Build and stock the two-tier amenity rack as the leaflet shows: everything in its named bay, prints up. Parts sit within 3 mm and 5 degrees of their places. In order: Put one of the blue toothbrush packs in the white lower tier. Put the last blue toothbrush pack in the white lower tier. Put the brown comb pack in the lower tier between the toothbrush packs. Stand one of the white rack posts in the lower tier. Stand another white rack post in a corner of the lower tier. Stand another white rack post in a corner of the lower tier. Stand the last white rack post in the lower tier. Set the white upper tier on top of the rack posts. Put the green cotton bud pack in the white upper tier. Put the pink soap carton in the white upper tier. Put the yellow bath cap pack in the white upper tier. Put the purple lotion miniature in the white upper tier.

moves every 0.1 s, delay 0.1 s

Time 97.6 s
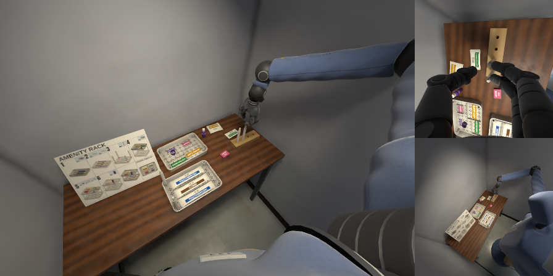C547 R562662442501595530552525418028t500474676i515524678m485525678e643538358 E485547

hold
hold
hold
hold
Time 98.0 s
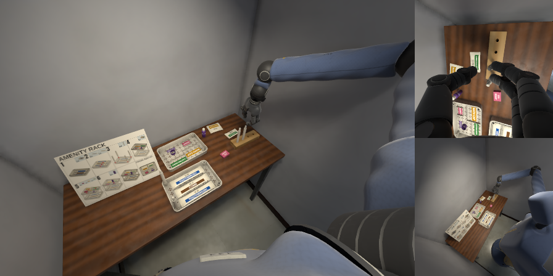C547 R564662443502595531552526418028t500474676i515524678m485525678e643538358 E485547

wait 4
R498498498
hold
hold
hold
R499503500493500501500
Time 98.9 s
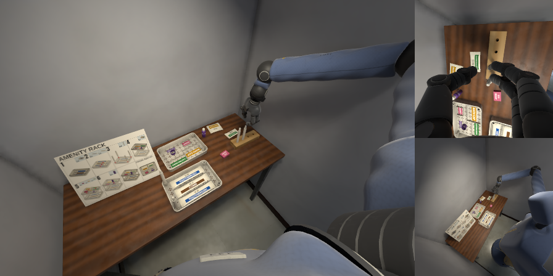C547 R563662443502595531552526418028t500474676i515524678m485525678e643538358 E485547

R498509501486500501500
R497516503480500501500
R497521502478500501500
R497525501484500501500
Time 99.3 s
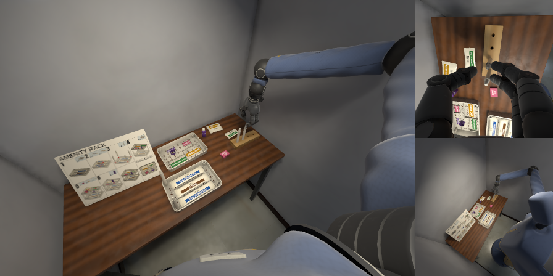C547 R563665444501598518551515416028t500474676i515524678m485525678e636539364 E485547

R499527499t500504500i500497500m500497500
R501526497i500496500m500496500e491515507
R501521497t500504500e493510505
R499516499t500504500i500496500m500496500e493509505
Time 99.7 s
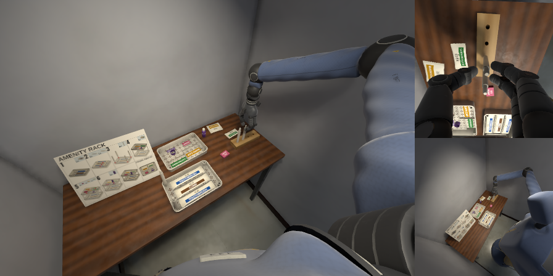C547 R563678443500600500551500414023t500477676i515523678m485523678e628544369 E485547

R498511499t500504500i500496500m500496500e494510504
R498505500t500504500i500496500m500496500
Rt500504500i500496500m500496500
Rt500504500i500496500m500496500
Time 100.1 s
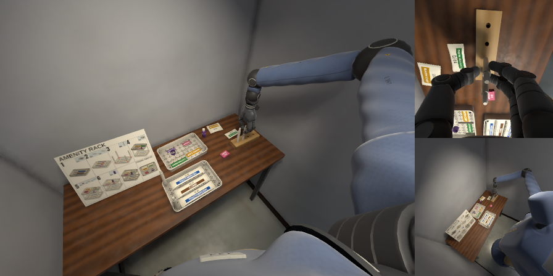C547 R562684443500600500551500414014t500481676i515518678m485518678e627546370 E485547

Rt500504500i500496500m500496500
Rt500504500i500496500m500496500
R499498498t500499500i500496500m500496500
Rt500501500i500499500m500499500
